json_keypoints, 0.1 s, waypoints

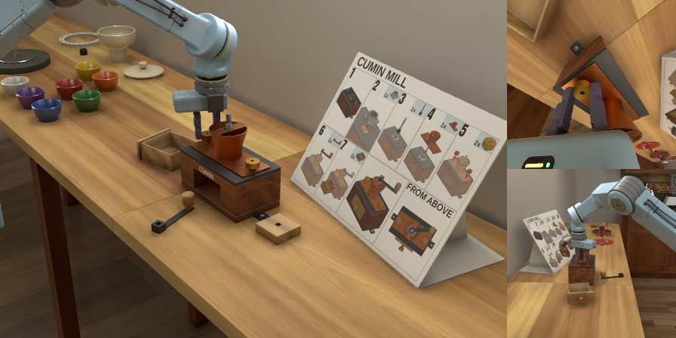R 564 -330 117, 0 0 -100, 90 -43 0, 25. Base. Camera -138 -1375 672, 54 71 -45, 79 -61 1
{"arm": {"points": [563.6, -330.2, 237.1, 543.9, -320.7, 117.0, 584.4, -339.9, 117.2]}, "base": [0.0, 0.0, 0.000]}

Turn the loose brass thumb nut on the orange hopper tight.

{"arm": {"points": [560.0, -334.6, 235.1, 554.4, -326.5, 115.0, 566.5, -343.6, 115.1]}, "base": [0.0, 0.5, 0.000]}
